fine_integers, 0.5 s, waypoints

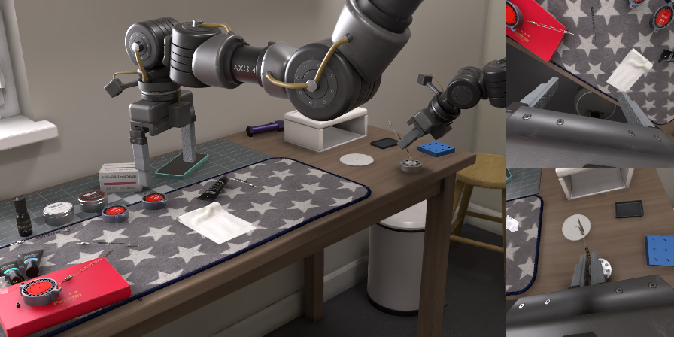R 362 -384 67, 65 -17 -74, -26 -97 0, 6. L 594 218 183, 0 0 -100, 0 -100 0, 110. Camera -16 957 546, 48 -80 -37, -86 -50 -4
36221,-38358,6715,28252,-3745,10875,633,59379,21778,18292,31413,-2,7,11000

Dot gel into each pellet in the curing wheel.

36246,-38331,6970,28255,-3747,10872,0,59416,21777,18265,31413,0,1,11000
